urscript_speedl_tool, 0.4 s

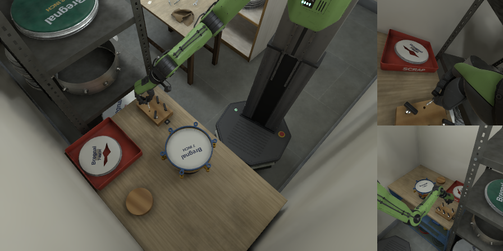R -186 978 627, 0 100 0, -99 0 -11, 5, tips 15 37 124, 23 58 125, 5 55 125, -10 42 57. Base. Camera 1116, 0 89 46, 100 0 0

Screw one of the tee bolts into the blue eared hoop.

speedl(in_tool([0.175, -0.058, -0.097, 0.03, 0.00, -0.45]), a=5)
rq_move(255)
set_thumb([0.000, 0.000, 0.000])
set_index([0.000, 0.000, 0.000])
set_middle([0.000, 0.000, 0.000])
set_ring([0.000, 0.000, 0.000])
set_base([0.000, 0.000, 0.000])
